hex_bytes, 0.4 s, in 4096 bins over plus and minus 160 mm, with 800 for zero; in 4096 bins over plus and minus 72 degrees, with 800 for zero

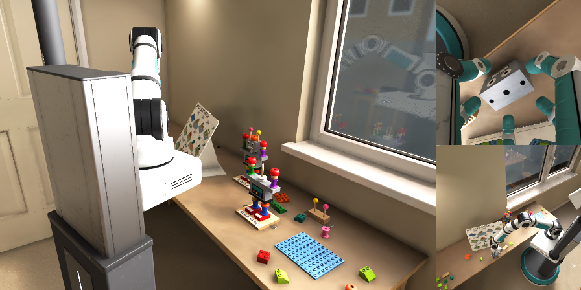R -283 572 1295, 0 100 0, 84 1 54, 79, tips 0 -47 147, 45 -14 147, 28 39 146, -28 39 147, -45 -14 147. Base. Camera 619, 0 35 94, 100 -1 0

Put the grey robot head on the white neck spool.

8017FC87680080080096F8008518007B680E8017CE7BB8018327BB80184A80E801800800800
